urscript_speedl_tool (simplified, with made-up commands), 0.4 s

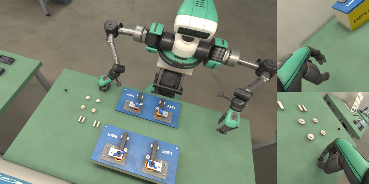R -156 970 603, 0 100 0, -97 0 -25, 3, tips 16 34 124, 16 61 124, 6 44 66, -10 41 59, -21 41 53. L 534 838 311, -1 100 -1, 27 1 96, 32, tips 15 -23 124, 24 -70 126, 6 -70 126, -10 -40 66, -21 -39 60. Base. Camera 990, 7 85 52, 100 -8 0

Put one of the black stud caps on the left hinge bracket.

right: speedl(in_tool([0.063, -0.077, -0.132, 0.00, 0.00, -0.30]), a=5)
right: rq_move(255)
right: set_thumb([0.000, 0.000, 0.000])
right: set_index([0.000, 0.000, 0.000])
right: set_middle([0.000, 0.000, 0.000])
right: set_ring([0.000, 0.000, 0.000])
right: set_little([0.000, 0.000, 0.000])
left: speedl(in_tool([0.000, 0.000, 0.000, 0.00, 0.00, 0.00]), a=5)
left: rq_move(170)
left: set_thumb([0.000, 0.000, 0.000])
left: set_index([0.000, 0.000, 0.000])
left: set_middle([0.000, 0.000, 0.000])
left: set_ring([0.000, 0.000, 0.000])
left: set_little([0.000, 0.000, 0.000])
set_base([0.000, 0.000, 0.000])
